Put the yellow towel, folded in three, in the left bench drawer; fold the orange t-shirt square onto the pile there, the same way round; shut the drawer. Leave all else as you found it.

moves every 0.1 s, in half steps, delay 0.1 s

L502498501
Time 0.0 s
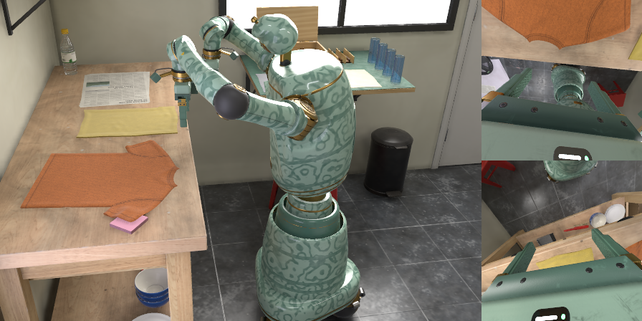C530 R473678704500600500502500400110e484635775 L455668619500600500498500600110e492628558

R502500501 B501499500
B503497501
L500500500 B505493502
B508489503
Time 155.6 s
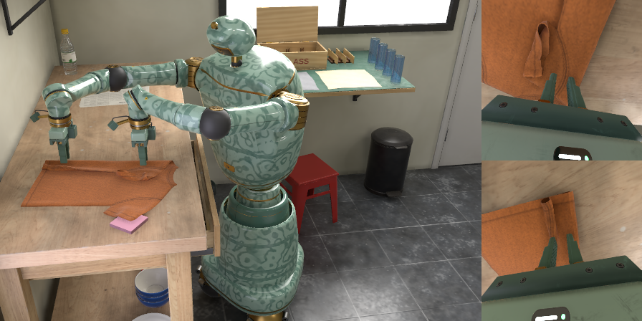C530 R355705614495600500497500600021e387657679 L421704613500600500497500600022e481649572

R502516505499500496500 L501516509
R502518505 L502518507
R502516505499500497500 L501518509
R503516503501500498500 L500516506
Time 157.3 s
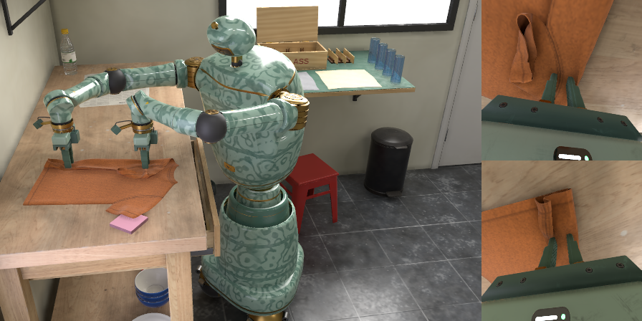C530 R356711618499600500497500600021e384661685 L421711619500600500497500600020e478653574

R503502528 L504504531
R504504531 L504504531
R503502535 L503504533
R503502535 L503504535
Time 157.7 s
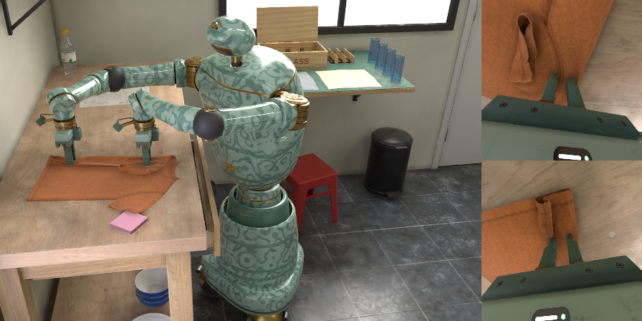C530 R356711624499600500497500600021e382662691 L421711624500600500497500600020e476652577

R502502537 L504504537
R504502537 L506504538
R503502539 L506504538
R503502539 L504504537
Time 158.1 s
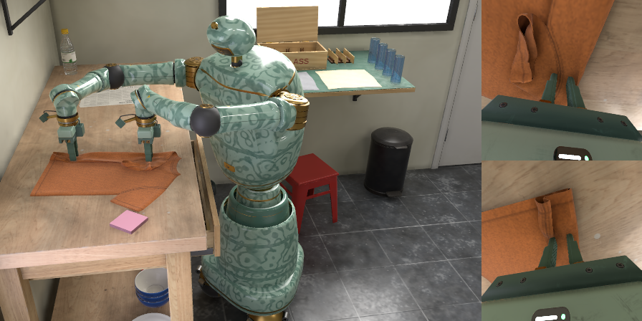C530 R357711631499600500497500600021e381662699 L422711631500600500497500600020e473651581

R504502537 L504504537e487510521
R504502537 L504504537e489508519
R504502537 L504504537
R504502537 L504504537
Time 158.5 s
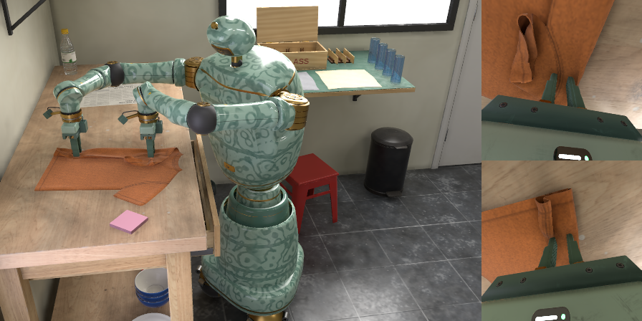C530 R358711638499600500497500600021e380662707 L423711638500600500497500600020e471652585

R503502535 L505504535
R503502533 L503504533
R502502530 L505504529
R503502528 L505504529
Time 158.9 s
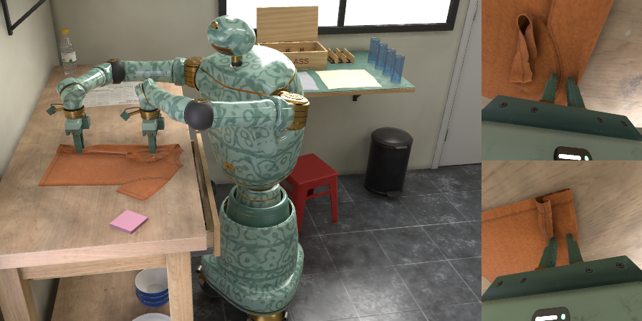C530 R358711645500600500497500600021e380663713 L423711645500600500497500600020e469651590

R502502526 L504504527
R502502524 L503504522
R502502520 L502504520
R501502515 L503504516
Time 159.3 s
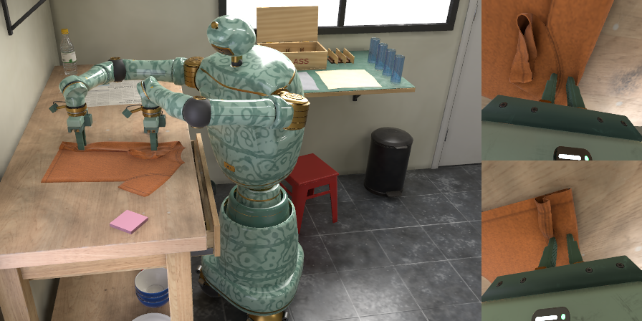C530 R359711650500600500497500600021e380663718 L424711650500600500497500600020e468650593

R502504511 L502504511
R501504509 L501504509
hold
hold
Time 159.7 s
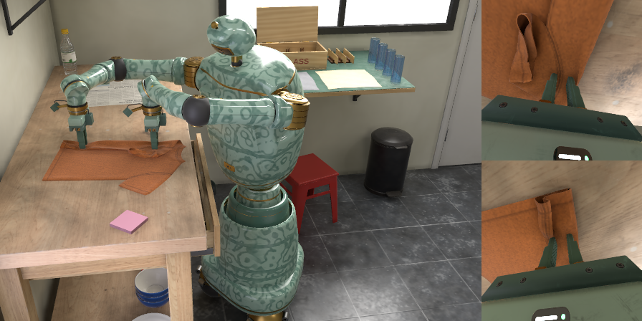C530 R359711652500600500497500600021e380663721 L424711652500600500497500600020e467650595

hold
R499498502 L502500501
R500494500 L503496499500500500503
R499486497 L501488496
R499480496500500500503 L502480494
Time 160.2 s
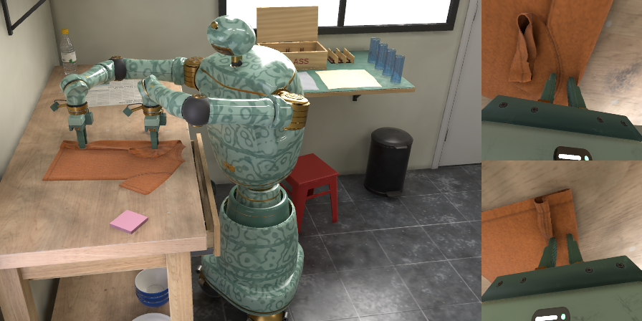C530 R359711652500600500497500600021e380662721 L424710653500600500497500600023e467650595

R499474496 L500476494
R500474494 L503476492
R499476491 L501476490
R497482490 L502480488500500500503
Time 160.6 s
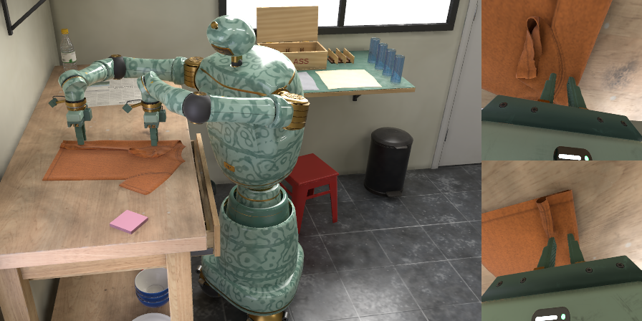C530 R359706651500600500497500600024e380660719 L424706651500600500497500600023e468647594

R496486488 L501484485
R494488485500500500503 L500486481
R495488479499500502500 L500488470
R494490475 L500488462
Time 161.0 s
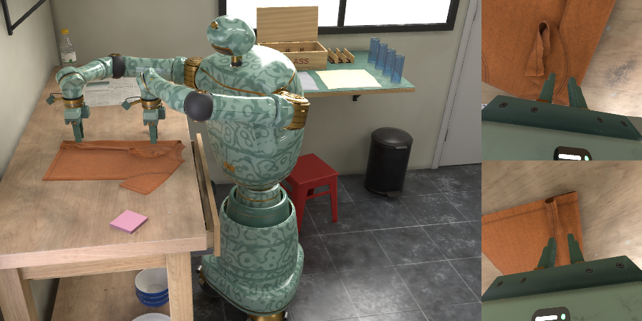C530 R358703648500600500497500600027e380658716 L424703648500600500497500600026e469645592

R494492468501500504500 L501488454
R493492466 L501488449500500500503
R492492461501500504500 L500490445
R490492461499500504503 L501490443
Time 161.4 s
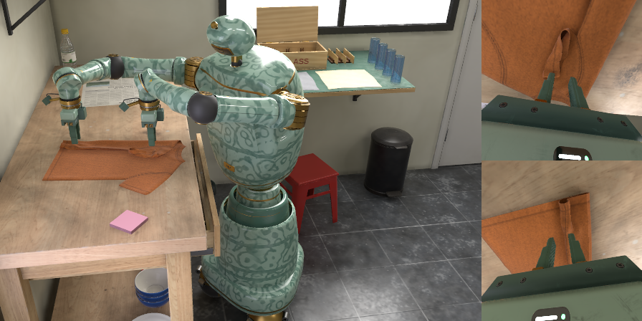C530 R356701642498600500497500600027e380657709 L424700639500600500497500600029e473644585

R491492459498500506500 L500492439
R491492459500500506500 L500492439
R491494459500500506500 L501494441e520510467
R491496459499500504503 L501494443500500500504
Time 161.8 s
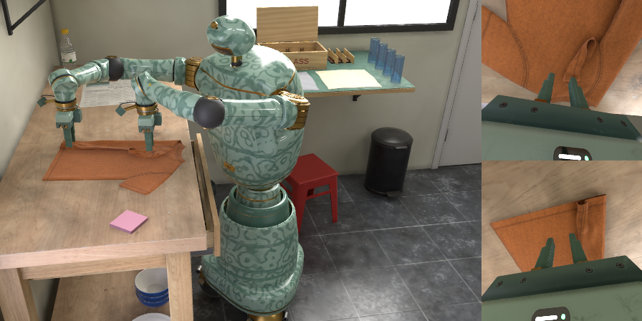C530 R354700634495600500497500600030e381655701 L424699626500600500497500600029e477644578

R490498461499500504500 L500496445
R492498463500500506500 L501498449
R493498466500500506500 L502500452
R493500466498500506500 L501502454
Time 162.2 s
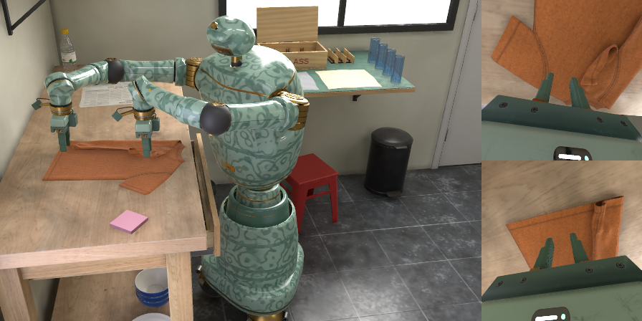C530 R352700625492600500497500600033e383655692 L424698615500600500497500600033e482646571

R493502466498500506500 L500504451
R493504464500500506500 L500506451
R492504461500500506500 L501508449
R492506461500500506500 L502510450
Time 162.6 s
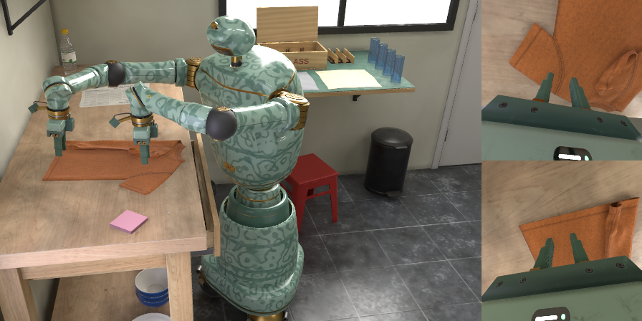C530 R350700618488599500497500600033e385655684 L423699605500600500497500600033e485648567

R492508463499500508500 L502510452
R492508463499500508500 L501510454
R495506466500500506500 L500510458
R495506471500500506500 L500508462
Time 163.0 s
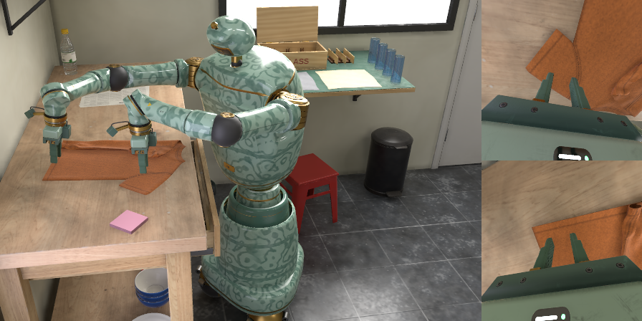C530 R348702610484599500497500600033e389655674 L423701595500600500497500600033e489651563

R494506475 L500508468
R495504479499500504500 L501506473
R497502484499500504500 L503506480
R499500491 L502502488
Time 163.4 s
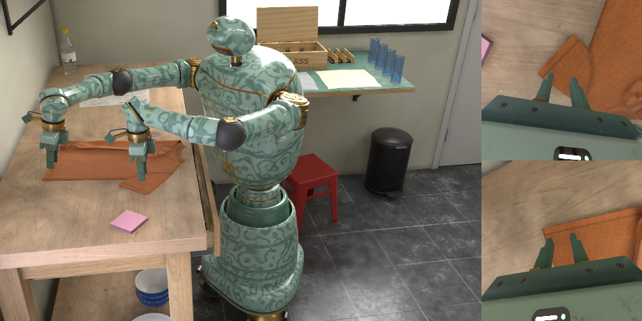C530 R347703604481598500497500600033e394656666 L423703587500600500497500600033e491653561

hold
R500498500499500502500 L500498500
hold
hold
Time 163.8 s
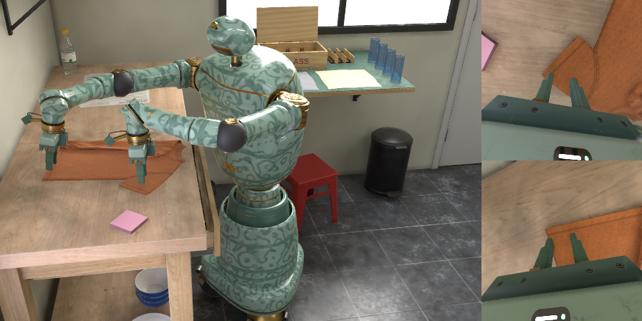C530 R347704603479598500497500600033e395656665 L423704586500600500497500600033e491653560

R500502500 L502502501
R499506497 L502506501
R499512496 L502512501
R498516493 L501516498
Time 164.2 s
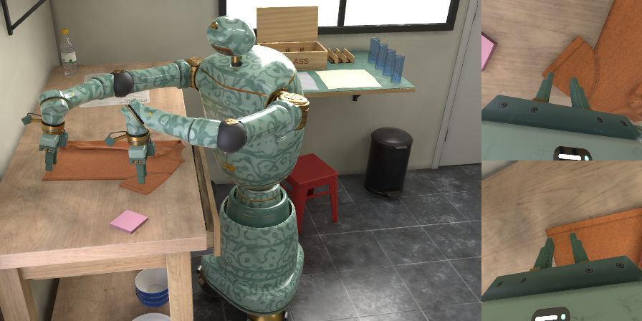C530 R346704603479598499497500600033e395656665 L423704586500600500497500600033e491654560

R498516493 L503516499
R498514493 L503516499
R499512497 L502514501
R499510497 L502512501
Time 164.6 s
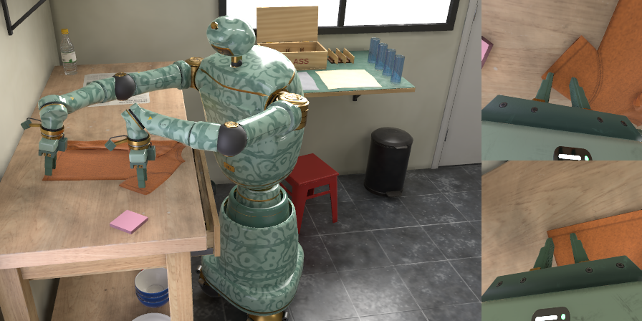C530 R346708601479598500497500600033e397658662 L424708585500600500497500600033e492656560

R498510499 L502510501
R500510500 L503508499
R500510500 L503508499
R500508500 L502508501
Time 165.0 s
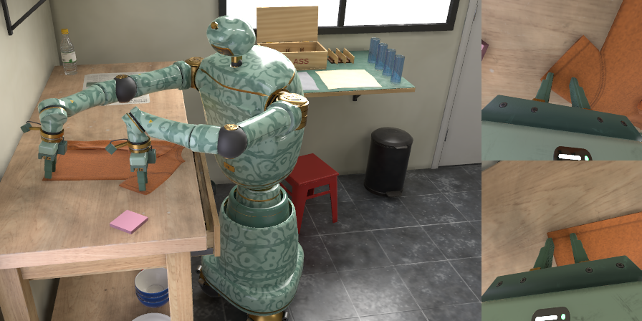C530 R345710601479598499497500600033e398659660 L424710585500600500497500600033e492658560

R500504500 L502506501
R500502500
hold
hold
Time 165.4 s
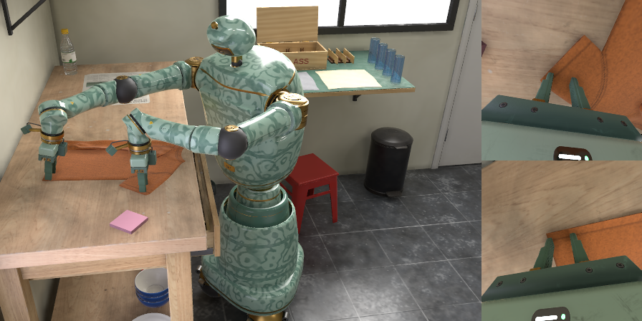C530 R345711601479598499497500600033e399660660 L424711585500600500497500600033e492658559

R500502500500500500495 L500504500500500500495
hold
L502502501
R500502500
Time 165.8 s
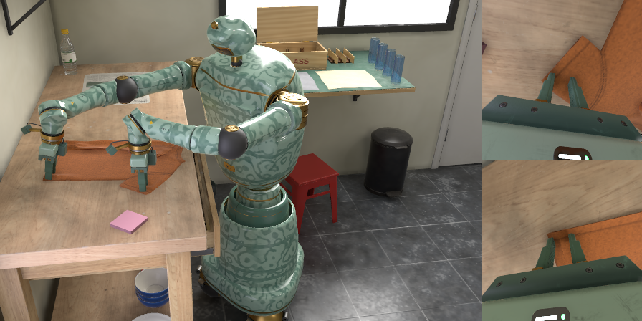C530 R345711601479598500497500600028e399660660 L424711585499600500497500600028e492658559

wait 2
R500502500500500500496 L499502502501500498496
R499502502
R501502504500500500495 L501502504500500500495
R501502504
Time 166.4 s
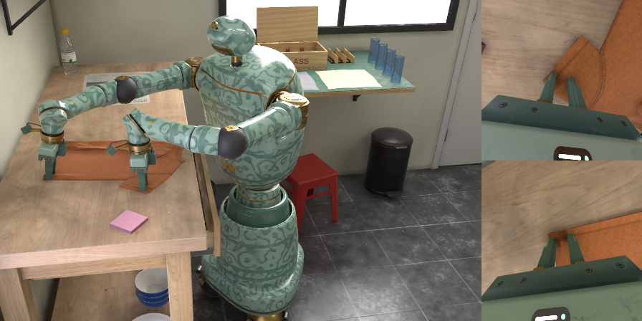C530 R345711601479598500497500600024e399660660 L424711585500600500497500600024e492658560

R500502506500500500495 L500502506500500500495
R499502508 L500504506
R499502508500500500496 L499502508500500500496
R499502508 L501502509
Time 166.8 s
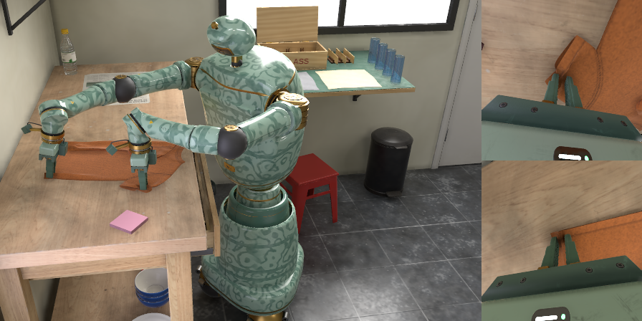C530 R345711602479598500497500600014e397660662 L424711586500600500497500600014e491658560

R500502506500500500497 L502504507500500500497
R500502506 L500502506
R500502506 L500502506e497510501
R498502506500500500503
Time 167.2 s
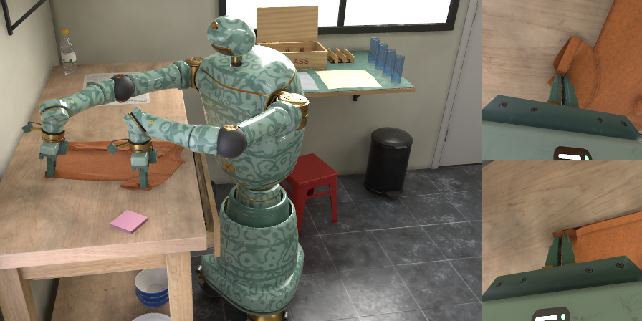C530 R345711603479598500497500600005e395660664 L424711587499600500497500600005e491658560

R499502504
R499502502500500500497
L501504503501502498495
hold
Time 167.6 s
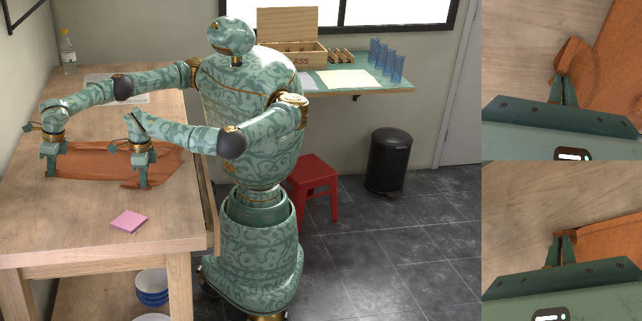C530 R345711603479598499497500600004e394660665 L424711588499600500497500600005e491659560

L499502502500500500500
L499504502
R499502502
hold
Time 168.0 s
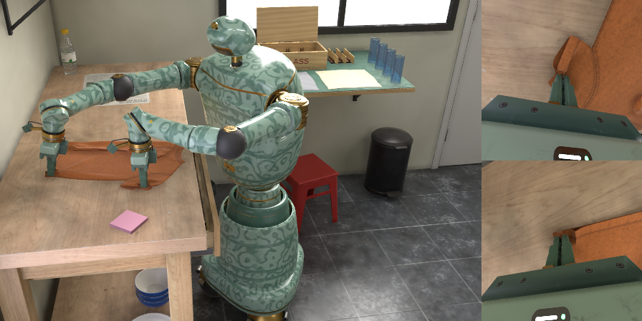C530 R345711603479598499497500600004e394660665 L424711588500600500497500600003e491659560

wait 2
R499500502 L501498503
R499498502 L501492504
R501494504 L500484506
R501490504 L499474508
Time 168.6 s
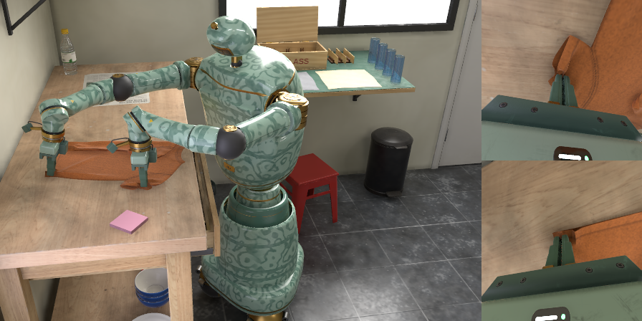C530 R345711604479598500497500600004e394660666 L424710588500600500497500600003e491659560

R501486504 L500468513
R501486504 L500466513
R501486504 L502468513
R500488506 L502470513
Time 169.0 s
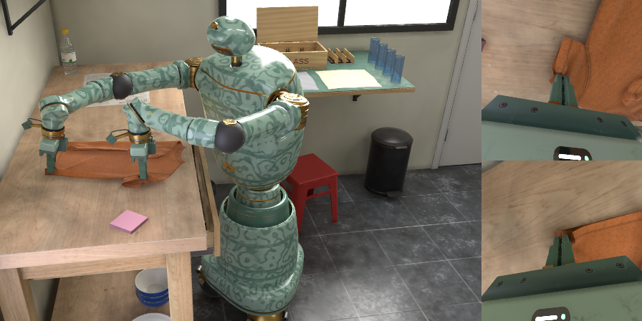C530 R345709604479598500497500600004e393659667 L424704590500600500497500600003e490654561

R500488506 L500472517
R502488507 L500472519
R501488509499500497500 L500472523
R501490511 L501470528
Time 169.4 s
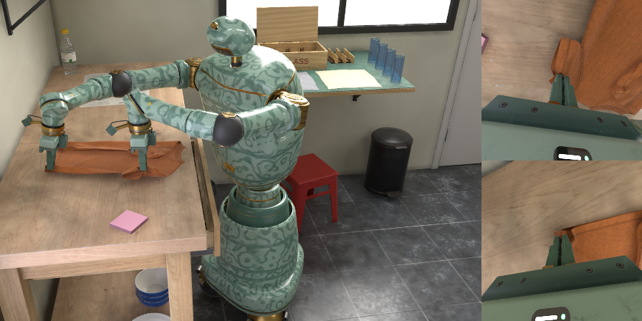C530 R345706605479598500497500600004e392658668 L424698594500600500497500600003e489650563

R500490513501500498500 L500470532
R502490513501500498500 L499472534
R502490513499500496500 L499474534
R501490515 L500474536
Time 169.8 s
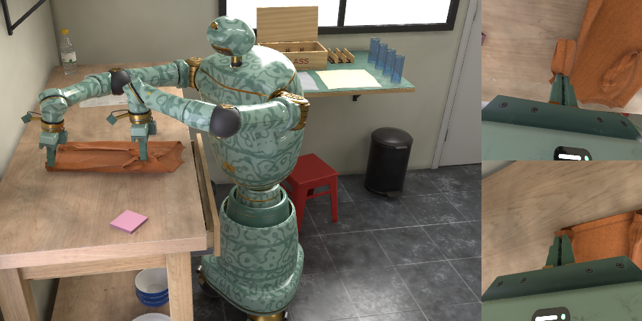C530 R345705608481598500497500600004e391657671 L423693600500600500497500600003e487645566

R501492515499500496500 L500478538
R501492515 L500482538
R499494515501500498500 L500486536
R499496515501500498500 L500490536
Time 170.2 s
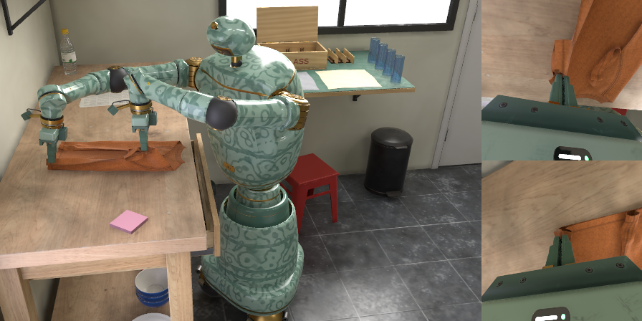C530 R345703611483599499497500600004e389656674 L423689608500600499498501600003e485641570

R502498513 L500496536
R502500513499500497500 L501500534
R499500515499500496500 L501504534
R499500515 L500506536
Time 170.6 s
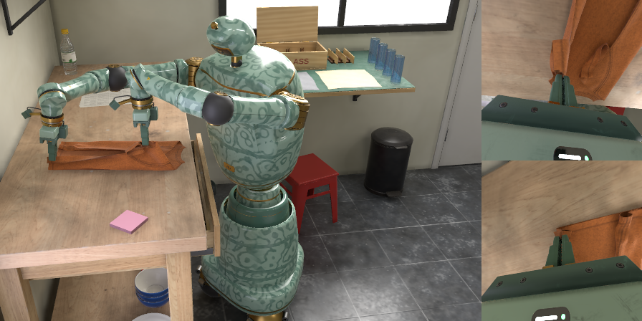C530 R345703614485599499497500600004e388656677 L423688615500600500497500600003e483639573

R501500515 L498508535
R502502513501500498500 L498510535
R502504513 L501512534
R500504513499500496500 L501514534
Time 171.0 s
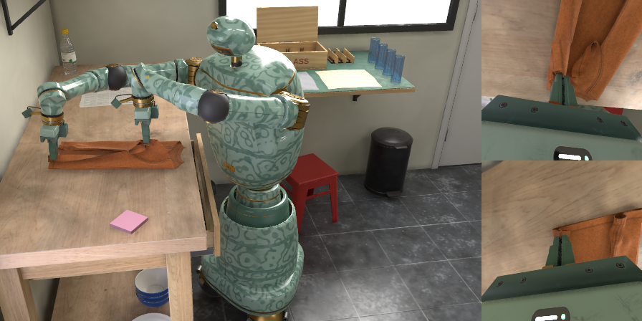C530 R345704616487599500497500600004e387656679 L423690622500600500497500600003e480639577

R499502515 L500514532
R502502513 L500514532
R502502511501500498500 L500514530
R501502511 L501514528
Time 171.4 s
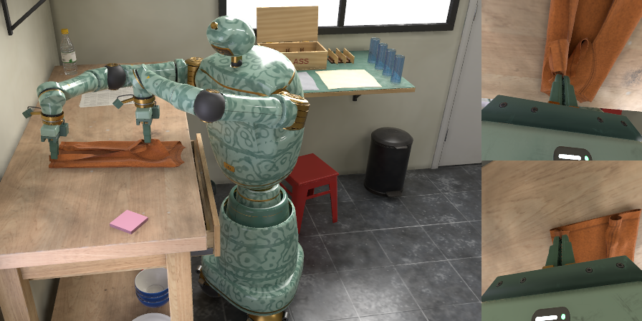C530 R345705619488599500497500600004e385657682 L423693629500600500497500600003e477640580

R499504508501500498500 L500516525
R501506509499500497500 L499520523e489522509
R501506509 L500526523e489522509
R501506509501500498500 L501530522e488520511
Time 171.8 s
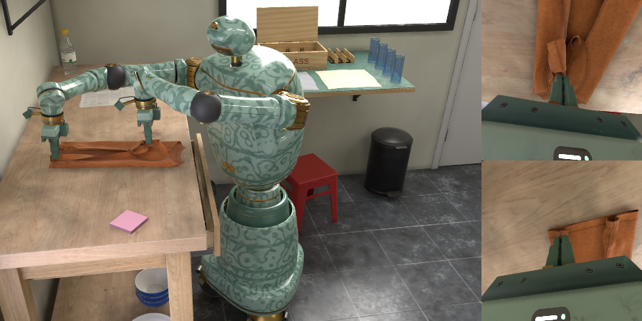C530 R345706621490600500497500600004e385657684 L422697634500600500497500600003e474642583

R501508509501500496500 L501532522
R501508509 L499530521
R499508508 L500528517
R500506506 L499524515
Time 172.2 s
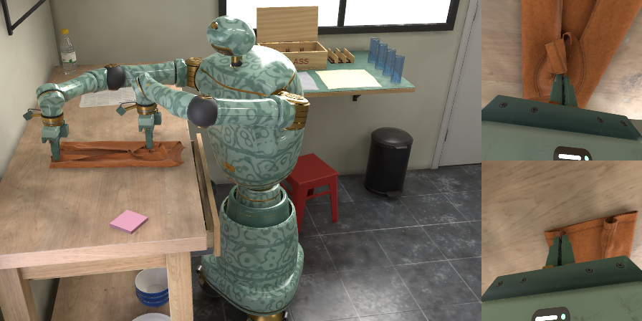C530 R345708623492600500497500600004e384658685 L422704638500600500497500600002e472646585

R501504503499500497500 L501518511
R501502503 L502512507
L501506504
hold
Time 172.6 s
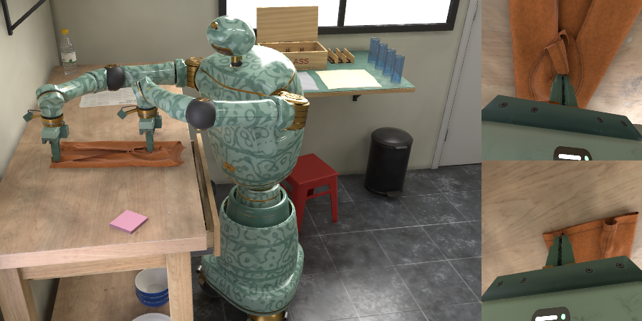C530 R344709623493600500497500600004e384659686 L422707640500600500497500600003e471649586

hold
L502498501
R502500501500502500510 L502498501500500500510
R502500501501500498504 L502500501500500500505
R501502503501500496496 L501502503500500500497
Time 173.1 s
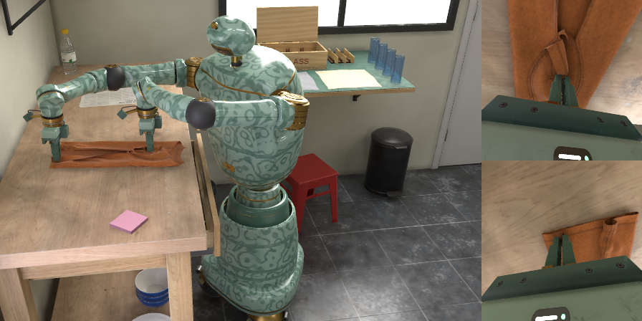C530 R344709623493600500497500600014e384659686 L422707640500600500497500600013e471649587

R501502503499500496500 L501502503
R501504503499500496504 L501502504500500500504
R500502506 L500502506
R501502509500500500503 L501502509500500500504
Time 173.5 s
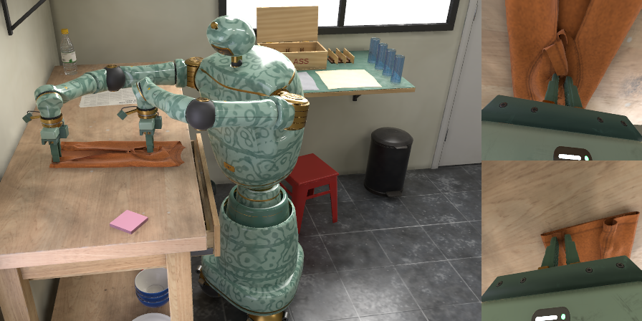C530 R344709624496600500497500600014e384659685 L422708640500600500497500600013e470649587

R502500513 L502502513
R500500517500500500503 L501502515500500500503
R500500519 L501500515
R500500517 L501500515
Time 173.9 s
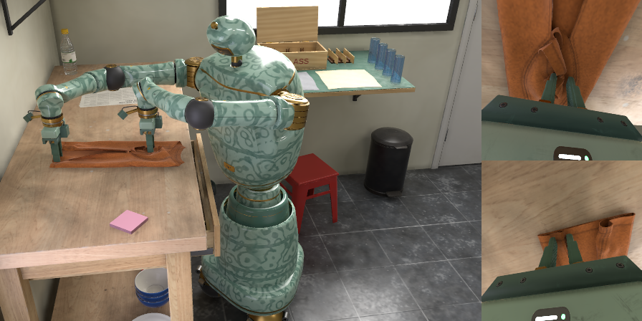C530 R344710626496600500497500600020e383659688 L422709643500600500497500600020e470649589

R500500517 L500500517
R501500515 L500500517
R501498515 L500500517
R502498513 L500500517
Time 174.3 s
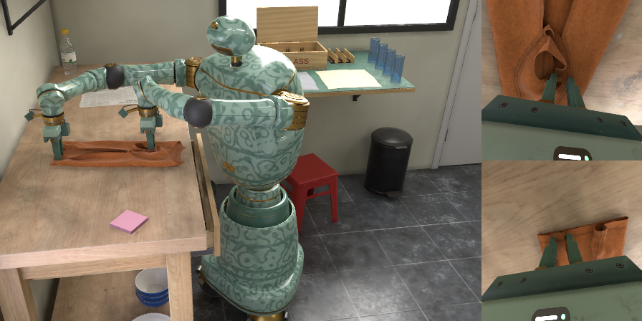C530 R344710629496600500497500600020e382660692 L422709646501600500497500600020e469649591

R502498513 L500500519
R499500515 L500500517
R499500515 L501500515
R501498515 L502498513
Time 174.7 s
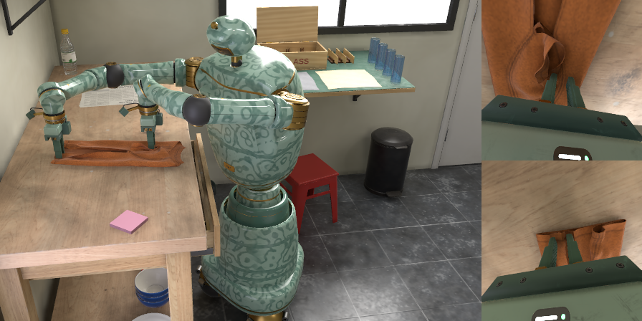C530 R344710632496600500497500600020e381660695 L422709650501600500497500600020e467649594

R500498517e497508516 L501498511
R500498517500500500503 L500498506499500502503
R504494518500502500500 L503496499
R509486522500504500500 L507488492
